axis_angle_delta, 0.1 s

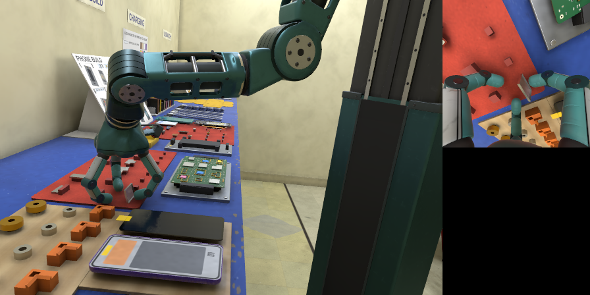R 434 -108 5, 0 0 -100, -11 99 0, 47, tips 0 -32 136, 28 16 137, -27 16 136. Base. Camera 474 457 262, -38 -89 -25, -93 37 9

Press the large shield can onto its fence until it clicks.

position: -0.3 -0.3 0.3; gripper: 4.7; thumb: 0.0 0.0 0.0; index: 0.0 0.0 0.0; middle: 0.0 0.0 0.0
